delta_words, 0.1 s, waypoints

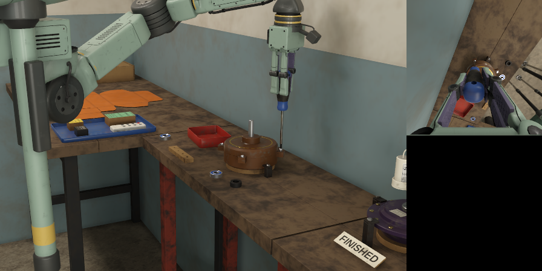R 200 262 1320, -1 100 3, -63 2 -77, 31. Base. Camera 1282, 0 28 96, 100 0 0

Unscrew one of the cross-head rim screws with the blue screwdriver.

R down 2 away 2 ccw 54 close 9 B500500500
